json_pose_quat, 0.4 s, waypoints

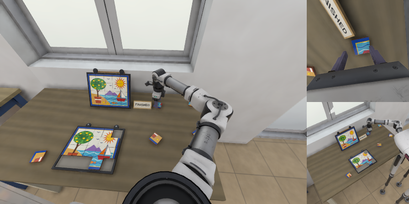R 814 139 44, 0 1 -100, 100 -7 0, 66. Base. Camera 249 21 633, 68 18 -71, 26 -97 0
{"arm": {"position": [0.814, 0.139, 0.044], "rotation": [0.002, -0.730, -0.683, -0.002], "gripper": 0.066}, "base": [0.000, 0.000, 0.000]}

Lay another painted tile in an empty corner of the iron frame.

{"arm": {"position": [0.826, 0.140, 0.039], "rotation": [0.001, -0.732, -0.682, -0.003]}}
